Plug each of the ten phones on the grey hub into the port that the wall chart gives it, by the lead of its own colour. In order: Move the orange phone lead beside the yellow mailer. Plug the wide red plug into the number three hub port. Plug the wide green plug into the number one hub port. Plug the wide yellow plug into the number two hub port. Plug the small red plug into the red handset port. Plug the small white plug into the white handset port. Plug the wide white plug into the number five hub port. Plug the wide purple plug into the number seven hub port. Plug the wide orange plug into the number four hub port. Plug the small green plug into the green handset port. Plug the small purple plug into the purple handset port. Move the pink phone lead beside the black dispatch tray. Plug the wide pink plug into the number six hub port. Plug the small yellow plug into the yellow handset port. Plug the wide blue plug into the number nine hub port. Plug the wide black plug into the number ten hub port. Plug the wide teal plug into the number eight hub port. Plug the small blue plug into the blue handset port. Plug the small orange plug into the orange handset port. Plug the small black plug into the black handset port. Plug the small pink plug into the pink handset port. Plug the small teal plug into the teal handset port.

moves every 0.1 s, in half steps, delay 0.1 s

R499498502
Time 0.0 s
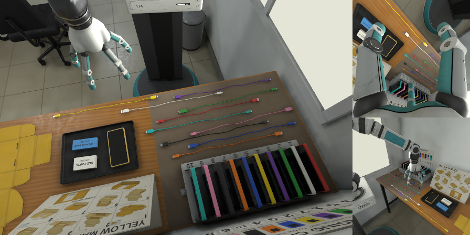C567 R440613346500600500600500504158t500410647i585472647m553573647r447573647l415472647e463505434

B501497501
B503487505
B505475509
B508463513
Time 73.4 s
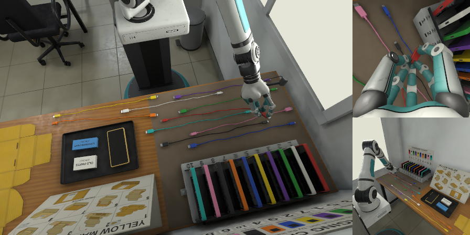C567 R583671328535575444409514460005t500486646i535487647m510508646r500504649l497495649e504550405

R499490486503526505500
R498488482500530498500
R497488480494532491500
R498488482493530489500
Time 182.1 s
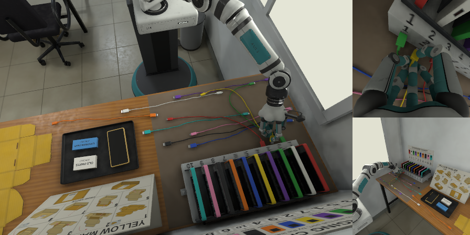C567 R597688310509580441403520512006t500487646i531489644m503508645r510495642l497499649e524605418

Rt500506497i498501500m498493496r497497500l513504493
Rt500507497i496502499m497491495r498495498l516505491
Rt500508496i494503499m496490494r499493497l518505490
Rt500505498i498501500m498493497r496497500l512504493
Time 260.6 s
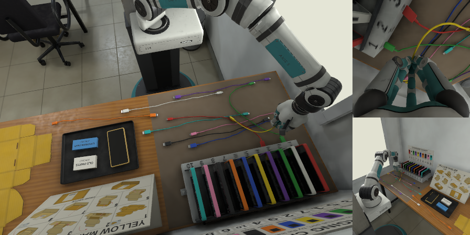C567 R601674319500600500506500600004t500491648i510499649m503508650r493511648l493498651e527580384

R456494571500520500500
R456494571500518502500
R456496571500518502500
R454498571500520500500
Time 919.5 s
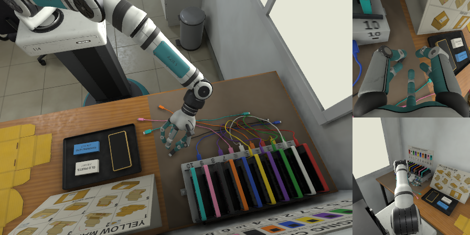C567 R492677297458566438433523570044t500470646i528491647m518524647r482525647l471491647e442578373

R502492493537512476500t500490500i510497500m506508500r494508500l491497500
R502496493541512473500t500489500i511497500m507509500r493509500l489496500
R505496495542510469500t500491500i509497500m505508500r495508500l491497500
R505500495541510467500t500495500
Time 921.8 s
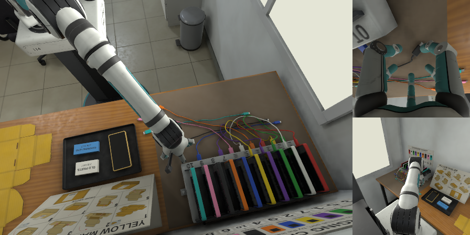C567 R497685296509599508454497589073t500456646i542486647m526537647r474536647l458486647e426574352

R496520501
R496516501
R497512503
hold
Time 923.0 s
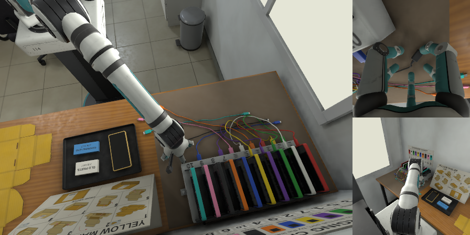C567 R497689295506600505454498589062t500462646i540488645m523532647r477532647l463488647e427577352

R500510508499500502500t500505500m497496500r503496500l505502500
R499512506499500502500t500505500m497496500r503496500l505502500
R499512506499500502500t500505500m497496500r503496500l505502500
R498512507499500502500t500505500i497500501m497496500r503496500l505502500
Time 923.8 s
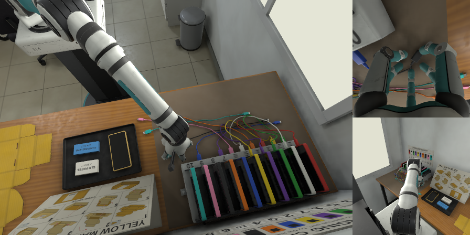C567 R497690295500600499455501589039t500474646i540488645m517523647r483523647l474492647e430578354

R498512507499498502500t500504500i502498502m497496500r503496500l505501500
R497510505500500500500t500505500i502498502m497496500r503496500l505501500
Rt500505500m497496500r503495500l505502500
Rm497496500r503495500l505502500
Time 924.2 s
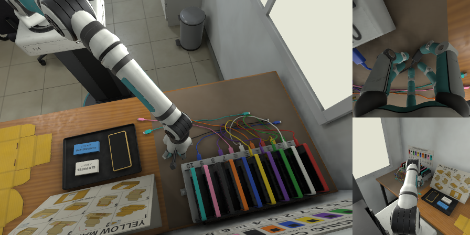C567 R497690296498600497454502589029t500479646i542487645m513518647r486520647l479493647e430578355

Rt500505500m497495499r504495499l505502499
Rt500505500i501499501m497495499r504495499l506502499
Rt500505500i501499501m497496500r504495499l505502500
Rt500505500m497497500l504501500
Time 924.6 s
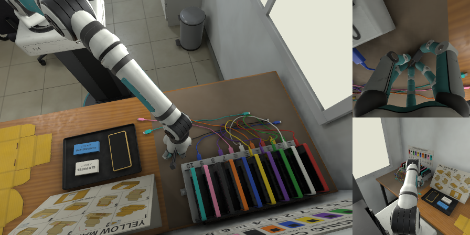C567 R497690296498600497454502589019t500484647i544486646m510514646r489516646l484495646e430578355

Rt500505500m497497500r503496500l504501500
Rt500505500i500500501m497496500r503496500l505501500
Rt500505500m497496500r503496500l505501500
Rt500506500m497496500r503496500l505501500
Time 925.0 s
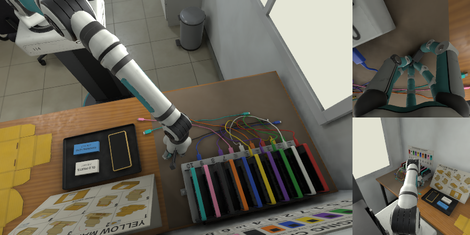C567 R497690296499600498454501589009t500490647i545486647m507510647r491512647l489497647e430578355

Rt500507499m497495500r504495499l507502501
Rt500508499i499500499m496494502r504494499l508501501
Rt500508499m496494501r505494499l509501500
Rt500506498m495493498r506492500l509500498
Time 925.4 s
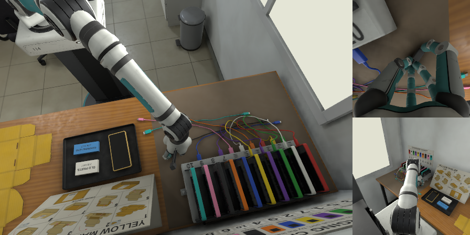C567 R498690295499600497454502589004t500493649i546486647m505507650r492511648l491500650e430577355

Rt500504497i499500500m497497498r506491500l505500498
Rr506490498
Rt500510495i497501499m494494496r504493495l509501496
Rt500514494i492503498m490490493r506490491l514504493
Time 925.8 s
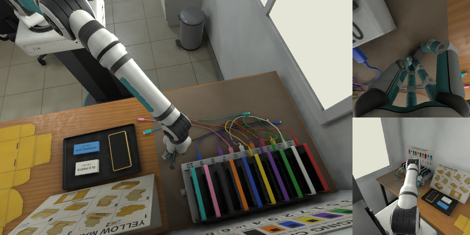C567 R497689296499600498454501589002t500490650i546485647m507506651r496508651l491497651e430578355

Rt500515494i491503498m489489493r506489491l515505493
Rl515503493
Rt500514493i492502499m489488492r508486491l517503492
Rt500515492i491503499m488487491r509484491l518503491
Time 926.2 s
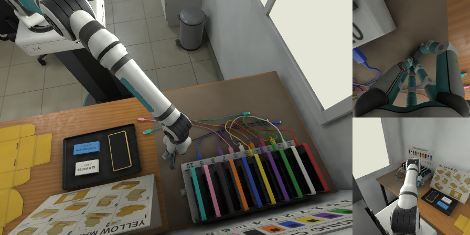C567 R497690295499600498454502589001t500493650i542487645m506505651r495510650l492500651e430578355

Rt500516492i491503499m488485490r510483490l520504490
Rr510482490
Ri490503498m487485490
R495512503t500517491r510482490
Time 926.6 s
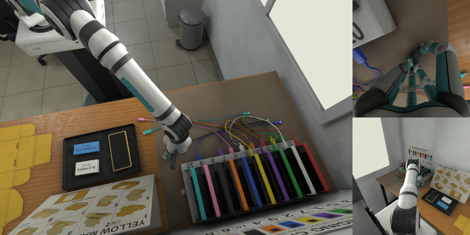C567 R497689295498600497454502589000t500493650i542487646m506505651r496509650l492499651e430578355

hold
R495510503
R495508503
R495500503497500505500
R495488505492500508500
R497476505488500511500r510483489
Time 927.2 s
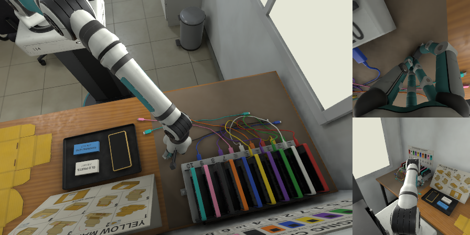C567 R497689296497600497454502589000t500493650i541487646m506504650r496509651l492499651e430578355

R499468504488500511500t500514493i494502499m489489493r508486492l516503492
R499468504488500511500
R499470502488500511500
R499482502
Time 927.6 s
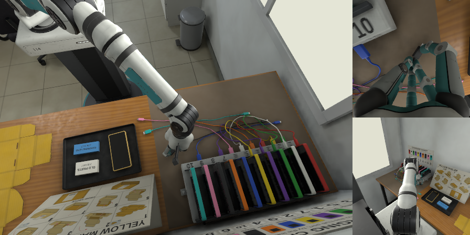C567 R497683296488598487454506589000t500493651i542487646m506504650r496509651l491499651e432574359

R499492502497500503500
hold
hold
hold
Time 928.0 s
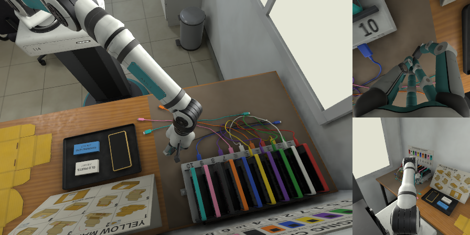C567 R497682296486598485454507588000t500493651i542487646m506504650r496509651l491499651e433574360

Rt500515493
hold
hold
Rr508485492
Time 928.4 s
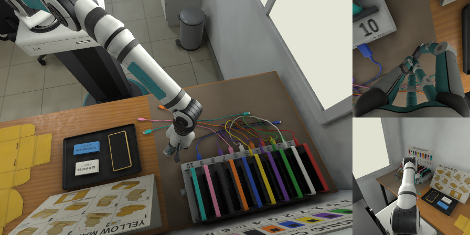C567 R497682296486598485454507588000t500493651i542487646m506504650r496509651l491499651e433574360

hold
R492498502 B500502500
R490498500 B500504500
R487498499 B500505500
R485498499 B500506500
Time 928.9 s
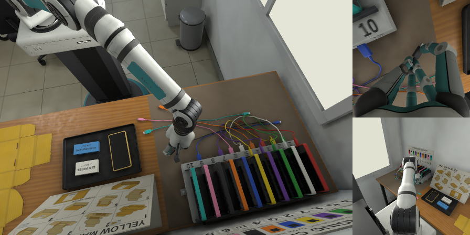C567 R497682296486598485454507588000t500493651i542487646m506504650r496509651l491499651e433573360

R481496498 B500508500
R479496497 B500510500
R477498498 B500511500
R474498496 B500512500
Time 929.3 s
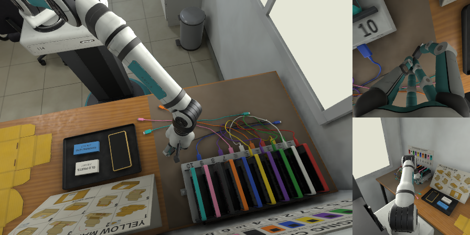C567 R497682296486598485454507588000t500493651i542487646m506504650r496509651l491499651e436570360

R470496495 B500513500
R468496496 B500514500
R468498497 B499515500
R470498495 B499516500
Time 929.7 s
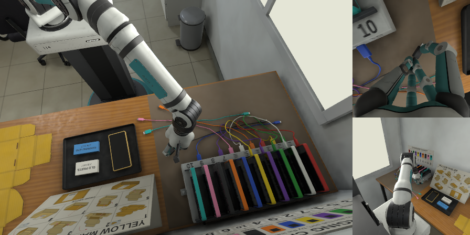C567 R497682296486598485454507588000t500493651i542487646m506504650r496509651l491499651e439566360

R466498496 B500516500
R466496494 B500516500
R466498494 B500516500
R466498496 B500516500
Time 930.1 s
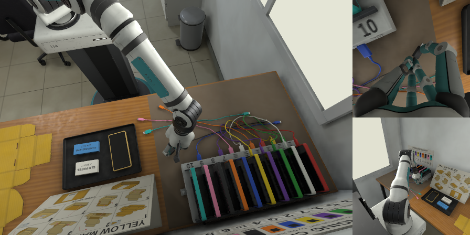C567 R497682296486598485454507588000t500493651i542487646m506504650r496509651l491499651e442563361

R468496494 B500516501
R466498494 B500516501
R468498496 B500516500
R470496497 B500515500
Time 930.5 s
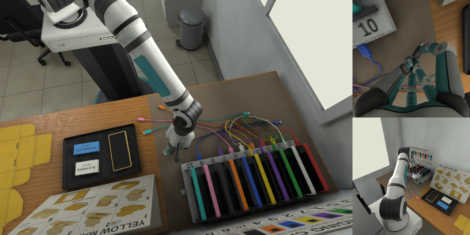C567 R497682296486598485453507588000t500493651i542487646m506504650r496509651l491499651e447559361

R472496497 B500514500
R472498497 B500512500
R474498496 B499511500
R479496497 B499510500
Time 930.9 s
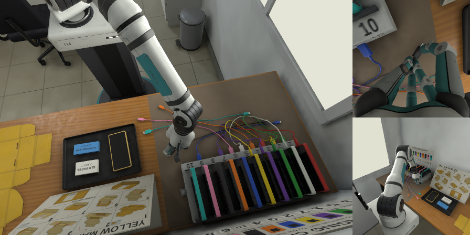C567 R497682296486598485453507588000t500493651i542487646m506504650r496509651l491499651e449557362

R481498498 B500509500
R483498498 B500508500
R487498497 B500506500
R490496500 B500504500
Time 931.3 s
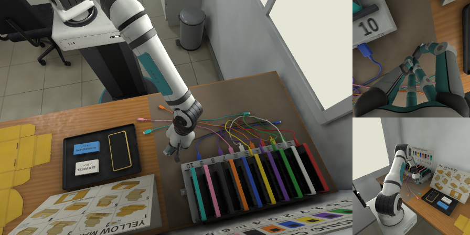C567 R497682296486598485453507588000t500493651i542487646m506504650r496509651l491499651e452555362

R492498502 B500502500
hold
hold
hold
R503500503495488505500
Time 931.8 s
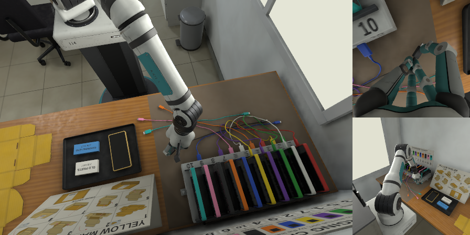C567 R497682296486598485453507588000t500493651i542487646m506504650r496509651l491499651e452555362

R505500505492476510500
R508502508489470513500
R508502506489468515500
R510504506490466517500
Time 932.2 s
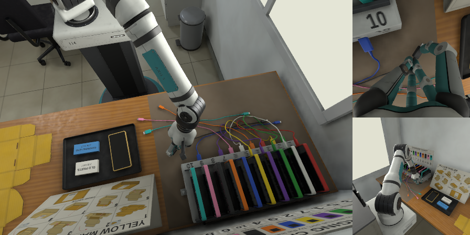C567 R498683297482596478441508580000t500493651i542487646m506504650r496509651l491499651e454555364

R509506504488466517500
R507508504488466517500
R507506502490466517500
R507506502490466517500
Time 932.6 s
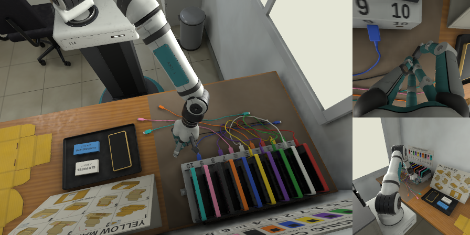C567 R501684297477591465421504562000t500493651i542487646m506504650r496509651l491499651e458557367

R506506501490466517500
R508506500490466517500
R506508501490468517500
R504508501492468516500
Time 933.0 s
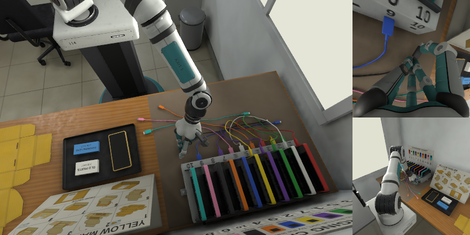C567 R503686296476584451407495536000t500493651i542487646m506504650r496509651l491499651e462560370

R506508501492468516500
R506506501493476512500
R504506501496484507500
R502502501
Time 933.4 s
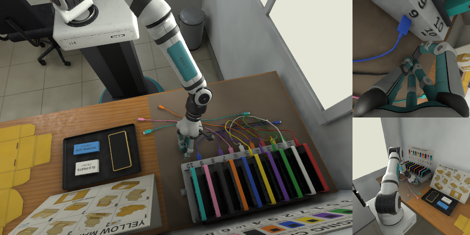C567 R505688296479579442402486517000t500493651i542487646m506504650r496509651l491499651e464561371

hold
hold
hold
hold
R501496494501500504500
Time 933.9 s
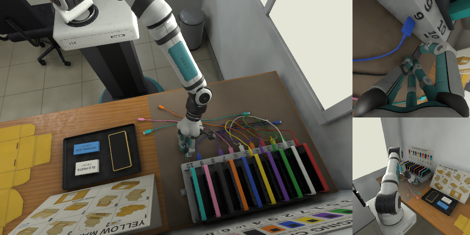C567 R505688296479578441402486516000t500493651i542487646m506504650r496509651l491499651e464561371

R503496487502500508500
R504496484502502508500
R505496486502502508500
R501496489
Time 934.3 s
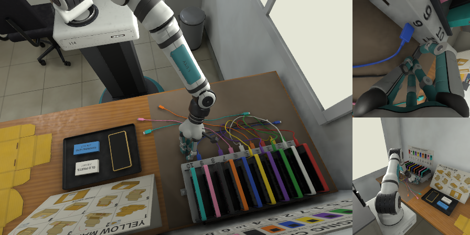C567 R506688293474578443403480516000t500493651i542487646m506504650r496509651l491499651e465565370

R501496494
R499498496
R499498496
R499496494
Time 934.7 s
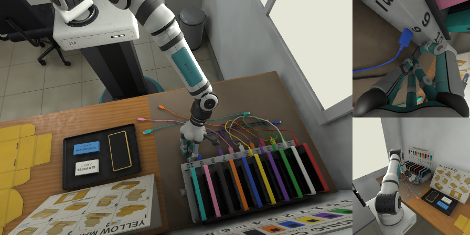C567 R507688291473578443404479516000t500493651i541487646m506504650r496509651l491499651e465566369

R499496494i493502498m489489492r509485491l518504491
Rt500516492i492502498m488488492r510484491l519504490
Rt500518491i491502497m487486490r511482489l521505489
Ri490503497
